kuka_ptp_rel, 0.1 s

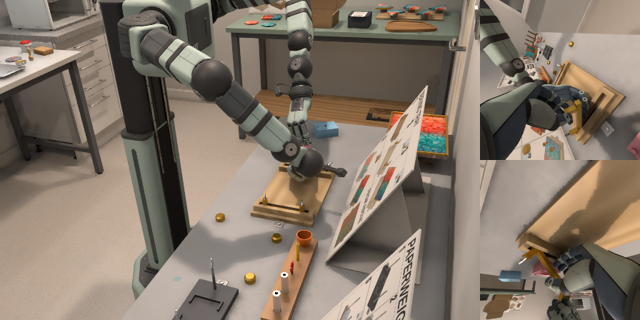R joints 85 30 38 63 -10 -67 93, 488 -115 58, -4 100 -3, -53 -5 -85, 23, tips 13 21 104, 17 55 105, 3 58 105, -10 58 102. L joints 106 3 50 94 13 1 -91, 467 -106 108, 26 0 -97, 1 100 0, 4, tips 13 -29 104, 18 -48 106, 3 -44 105, -11 -41 102. Torso joints 777. Base. Camera 778 -1192 700, -36 79 -49, 92 38 -7

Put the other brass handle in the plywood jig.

R: PTP_REL {A1 -0.03, A2 0.37, A3 -0.17, A4 -0.27, A5 -0.07, A6 -0.51, A7 -0.26}
R: GRIP(25.3)
R: SET_index({index_x -0.6, index_y 1.3, index_z 0.6})
L: GRIP(0.0)
L: SET_thumb({thumb_x 0.0, thumb_y -1.0, thumb_z 0.0})
